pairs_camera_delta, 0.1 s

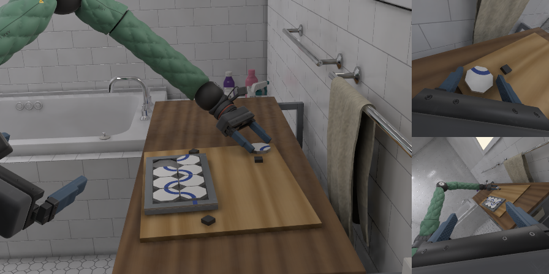R -214 34 638, 29 -26 92, 88 46 -15, 110. L 150 18 1422, 67 67 -31, -63 30 -71, 75. Base. Camera 1404, -4 -93 -36

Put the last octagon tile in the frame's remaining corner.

R: position x=+0 y=+0 z=+0 rotation rx=+0.0 ry=+0.0 rz=-0.1 | L: grip=-22 | base forward=+0 left=+0 turn_left=+0.0
